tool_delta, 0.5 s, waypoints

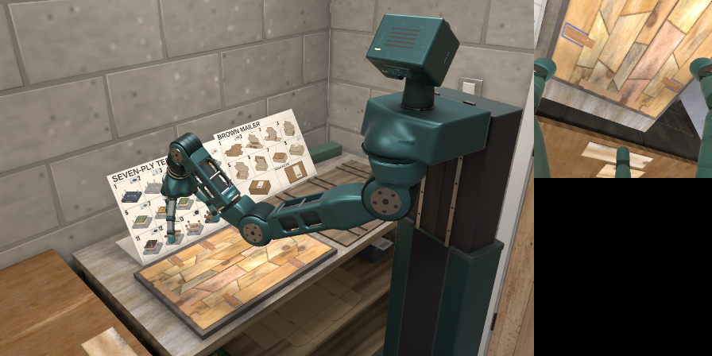R -246 669 1098, 7 99 -8, 68 -11 -72, 148, tips 0 -84 152, 73 42 152, -73 42 152. Base. Camera 867, -1 44 90, 100 3 0

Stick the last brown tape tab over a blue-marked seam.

done
